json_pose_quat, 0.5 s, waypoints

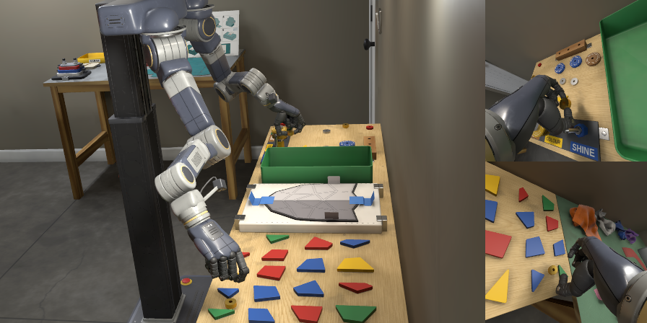R 299 -719 72, 0 0 -100, 81 -58 0, 24, tips 16 20 106, 17 74 108, 6 44 74, -10 40 66, -22 39 60. L 384 131 89, 0 0 -100, -90 -44 0, 10, tips 18 -29 106, 18 -64 108, 6 -45 65, -10 -41 58, -22 -41 52. Base. Camera 537 -1763 775, -16 91 -38, 99 14 -8
{"right": {"position": [0.299, -0.719, 0.072], "rotation": [0.001, -0.889, -0.457, -0.001], "gripper": 0.024, "thumb": [0.016, 0.020, 0.106], "index": [0.017, 0.074, 0.108], "middle": [0.006, 0.044, 0.074], "ring": [-0.010, 0.040, 0.066], "little": [-0.022, 0.039, 0.060]}, "left": {"position": [0.384, 0.131, 0.089], "rotation": [0.000, -0.849, 0.528, -0.003], "gripper": 0.010, "thumb": [0.018, -0.029, 0.106], "index": [0.018, -0.064, 0.108], "middle": [0.006, -0.045, 0.065], "ring": [-0.010, -0.041, 0.058], "little": [-0.022, -0.041, 0.052]}, "base": [0.000, 0.000, 0.000]}

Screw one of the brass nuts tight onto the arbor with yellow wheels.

{"right": {"position": [0.299, -0.718, 0.073], "thumb": [0.016, 0.019, 0.107], "little": [-0.021, 0.039, 0.060]}, "left": {"position": [0.342, 0.218, 0.118], "rotation": [-0.001, -0.861, 0.509, 0.000], "gripper": 0.006, "thumb": [0.017, -0.031, 0.105], "index": [0.018, -0.060, 0.106], "middle": [0.006, -0.044, 0.066], "little": [-0.021, -0.041, 0.053]}}
